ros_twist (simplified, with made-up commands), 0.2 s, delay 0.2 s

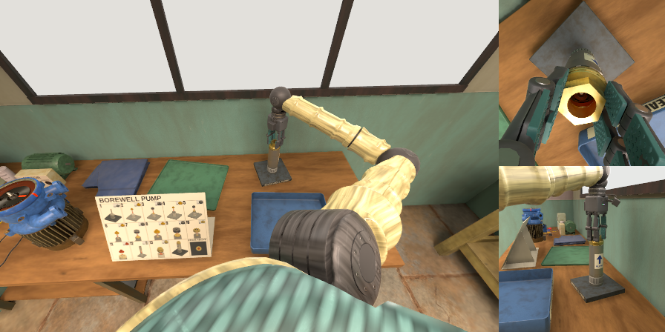R 430 -785 233, 0 0 -100, -98 19 0, 38. Base. Head -55 45. Camera 96 -91 848, 40 -57 -72, -82 -57 -1

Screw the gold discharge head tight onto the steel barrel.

twist: {linear: {x: 0.000, y: 0.000, z: 0.000}, angular: {x: 0.00, y: 0.00, z: -0.50}}
gripper: {position: 0.056}
cmd_vel: {linear: {x: 0.000, y: 0.000}, angular: {z: 0.00}}
head: {pan: 0.00, tilt: 0.00}
